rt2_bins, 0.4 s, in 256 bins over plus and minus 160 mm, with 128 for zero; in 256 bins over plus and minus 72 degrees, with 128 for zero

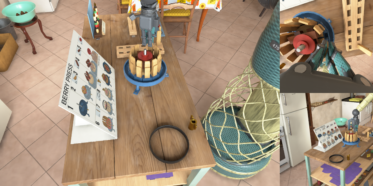R 630 -312 178, 0 1 -100, -67 -74 0, 8. Base. Camera 908 414 726, -19 -61 -77, -95 32 -1

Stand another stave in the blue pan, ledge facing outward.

0 128 128 120 128 128 128 255 128 128 128
